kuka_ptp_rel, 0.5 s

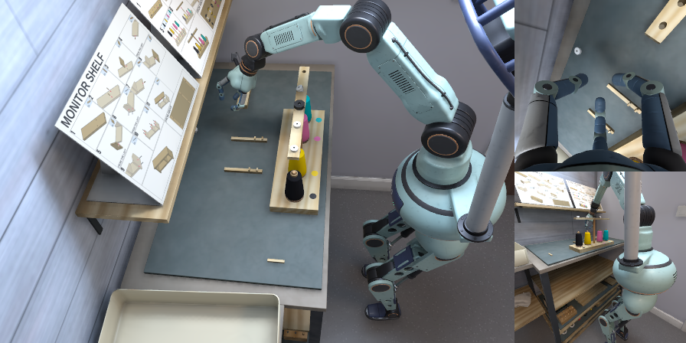R joints 25 32 84 24 33 141, 617 -243 1018, 47 -2 -88, -88 4 -47, 42, tips 0 -29 147, 25 14 146, -25 14 146. Torso joints 284. Base. Camera 374 858 2053, 10 -61 -79, -99 -7 -8

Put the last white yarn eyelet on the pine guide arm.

PTP_REL {A1 -4.34, A2 14.94, A3 -14.82, A4 2.02, A5 -6.16, A6 2.49}
